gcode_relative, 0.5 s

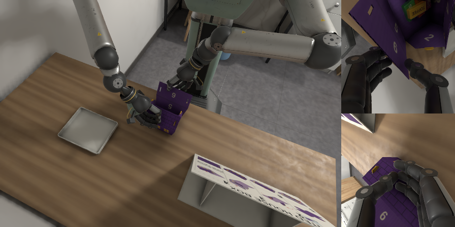R 596 -100 889, 4 62 -79, 23 -77 -59, 0, tips 0 -8 145, 23 2 146, 0 6 147, -23 0 145. L 425 -78 906, 22 -45 -87, 67 -58 46, 21, tips 0 20 145, 23 -19 146, 0 -18 147, -23 -18 147. Camera 942 29 1577, -50 -10 -86, -28 96 5

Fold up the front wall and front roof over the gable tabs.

T1 G91 G1 X-0.1 Y0.4 Z0.1
T2 G91 G1 X58.3 Y-11.2 Z15.0 A0.5 B0.0 C0.0 S20.6
T2 M100 (index) 0.0 1.2 0.2
